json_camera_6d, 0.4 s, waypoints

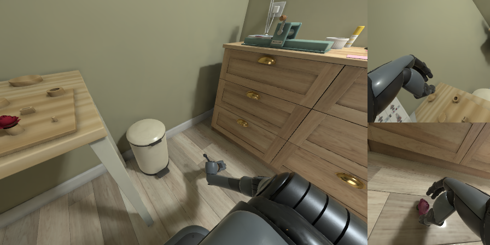R 251 341 945, -6 53 85, 96 -21 20, 59, tips 17 9 123, 27 84 125, 6 84 125, -13 40 67. L -330 -178 92, -9 28 95, 12 96 -27, 19, tips 17 -29 123, 25 -65 124, 6 -65 124, -13 -40 67. Base. Head -34 39. Camera 903, 0 -78 -62
{"right": {"position": [0.251, 0.341, 0.945], "rotation": [-0.289, -0.821, 0.493, 0.955, -0.213, 0.204], "gripper": 0.059, "thumb": [0.017, 0.009, 0.123], "index": [0.027, 0.084, 0.125], "middle": [0.006, 0.084, 0.125], "ring": [-0.013, 0.040, 0.067]}, "left": {"position": [-0.330, -0.178, 0.092], "rotation": [0.988, -0.087, 0.124, 0.118, 0.955, -0.271], "gripper": 0.019, "thumb": [0.017, -0.029, 0.123], "index": [0.025, -0.065, 0.124], "middle": [0.006, -0.065, 0.124], "ring": [-0.013, -0.040, 0.067]}, "base": [0.000, 0.000, 0.000], "head": [-0.592, 0.673]}

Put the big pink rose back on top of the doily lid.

{"right": {"position": [0.250, 0.351, 0.960], "rotation": [-0.288, -0.821, 0.492, 0.956, -0.213, 0.203], "gripper": 0.058, "thumb": [0.017, 0.009, 0.123], "index": [0.027, 0.084, 0.125], "middle": [0.006, 0.085, 0.125], "ring": [-0.013, 0.040, 0.066]}, "left": {"position": [-0.330, -0.178, 0.092], "rotation": [0.988, -0.087, 0.124, 0.118, 0.955, -0.271], "gripper": 0.019, "thumb": [0.017, -0.029, 0.123], "index": [0.025, -0.065, 0.124], "middle": [0.006, -0.065, 0.124], "ring": [-0.013, -0.040, 0.067]}, "base": [0.000, 0.000, 0.000], "head": [-0.592, 0.673]}
